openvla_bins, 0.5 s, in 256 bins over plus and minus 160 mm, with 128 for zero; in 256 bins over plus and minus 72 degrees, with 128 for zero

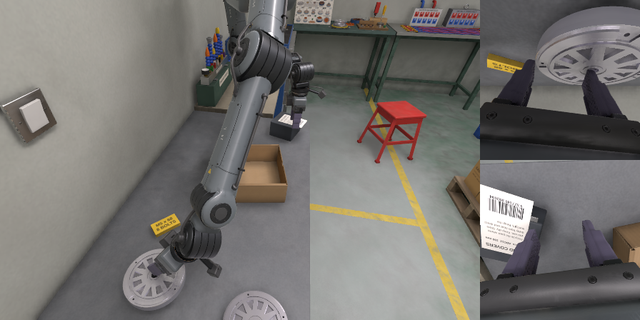R 231 -163 1088, -1 78 63, -5 62 -78, 60. L -192 250 661, -55 44 71, -52 48 -70, 66. Base. Camera 671, 0 -78 -62

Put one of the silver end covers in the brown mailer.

128 128 128 128 128 128 162 161 100 127 128 124 125 136 128 128 128
